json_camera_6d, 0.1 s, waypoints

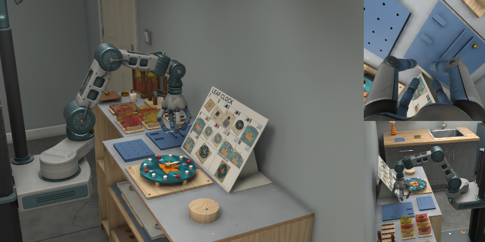R -34 28 2050, -3 93 37, 97 -7 25, 61, tips 0 -39 157, 31 0 156, 0 41 158, -31 0 155. Base. Camera 871, 0 -93 -38
{"arm": {"position": [-0.034, 0.028, 2.050], "rotation": [-0.256, -0.361, 0.897, 0.966, -0.070, 0.248], "gripper": 0.061, "thumb": [0.000, -0.039, 0.157], "index": [0.031, 0.000, 0.156], "middle": [0.000, 0.041, 0.158], "ring": [-0.031, 0.000, 0.155]}, "base": [0.000, 0.000, 0.000]}

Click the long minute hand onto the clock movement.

{"arm": {"position": [-0.030, 0.047, 1.972], "rotation": [-0.236, -0.363, 0.901, 0.971, -0.064, 0.229], "gripper": 0.046, "thumb": [0.000, -0.034, 0.156], "index": [0.030, 0.000, 0.155], "middle": [0.000, 0.033, 0.156], "ring": [-0.030, 0.000, 0.155]}, "base": [0.000, 0.000, 0.000]}
